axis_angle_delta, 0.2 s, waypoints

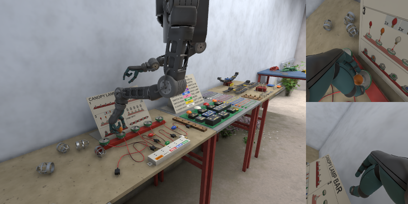R 318 -273 327, 57 10 -81, 80 15 58, 16, tips 15 25 125, 15 69 126, 7 44 74, -10 40 66. L 354 0 85, -30 -18 -94, -80 -49 35, 35, tips 15 -21 124, 23 -71 125, 6 -72 125, -10 -40 66. Base. Camera 189 993 588, -4 -95 -32, -100 5 -2

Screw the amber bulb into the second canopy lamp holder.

right position: 0.1 0.1 0.0; rotation: -0.71 0.22 0.67 0.7; thumb: 0.0 0.0 0.0; index: 0.0 0.0 0.0; middle: 0.0 0.0 0.0; ring: 0.0 0.0 0.0
left rotation: -0.09 -0.01 -1.00 0.1; gripper: 2.7; thumb: 0.0 -0.5 0.0; index: 0.0 0.4 0.0; middle: 0.0 0.5 0.0; ring: 0.0 0.0 -0.1
base: 0.0 0.0 0.0
